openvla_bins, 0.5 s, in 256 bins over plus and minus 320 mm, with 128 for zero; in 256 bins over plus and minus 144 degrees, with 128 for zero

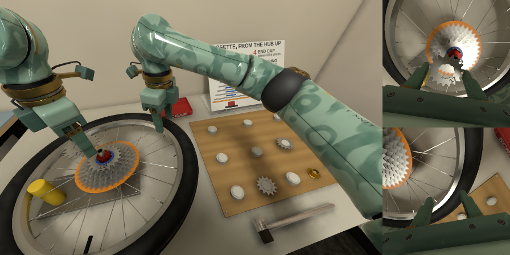R -81 -19 426, -2 73 68, 27 -65 71, 57. L -254 36 326, -2 73 68, 81 41 -42, 71. Base. Head -14 43. Camera 442, 0 -73 -68

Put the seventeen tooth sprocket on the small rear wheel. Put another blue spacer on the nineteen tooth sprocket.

156 121 149 128 128 128 140 136 137 139 128 128 128 145 128 128 128 128 128
